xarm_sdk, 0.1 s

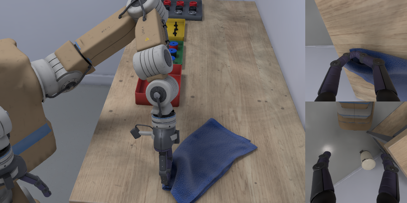R 283 22 968, 0 0 -100, 0 100 0, 126, tips 0 -74 146, 0 74 147. L 394 365 918, 28 -16 -94, -58 76 -31, 0, tips 0 4 144, 0 -5 146. Camera 851 -51 1603, -63 51 -58, 63 78 0
right.set_servo_cartesian([282.8, 21.8, 967.5, -179.9, -0.1, -180.0])
right.set_gripper_position(850)
right.move_thumb(0.0, -74.4, 146.1)
right.move_index(0.0, 73.6, 146.7)
left.set_servo_cartesian([394.0, 364.5, 918.4, -162.1, 6.8, -140.3])
left.set_gripper_position(0)
left.move_thumb(0.0, 4.3, 144.0)
left.move_index(0.0, -4.8, 145.9)

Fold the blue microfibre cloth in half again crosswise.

right.set_servo_cartesian([282.9, 21.9, 967.6, -179.9, -0.1, -180.0])
left.set_servo_cartesian([376.9, 356.0, 914.7, -163.0, 4.4, -147.4])
left.move_thumb(0.0, -22.9, 125.0)
left.move_index(0.0, 37.0, 112.5)
